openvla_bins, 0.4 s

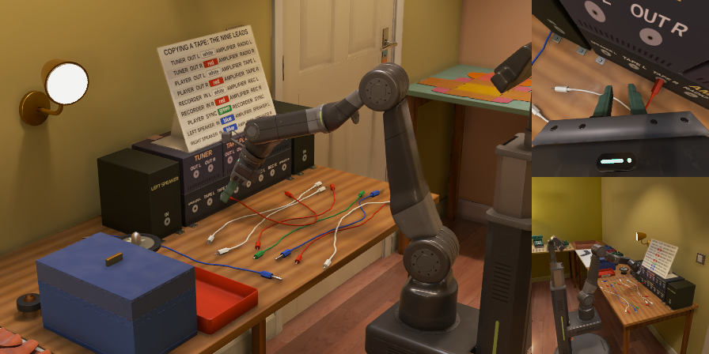R -109 50 2300, -53 78 35, 10 -35 93, 24. Base. Camera 1738, -1 -94 -35

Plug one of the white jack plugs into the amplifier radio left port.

122 140 107 129 76 106 56 128 128 128
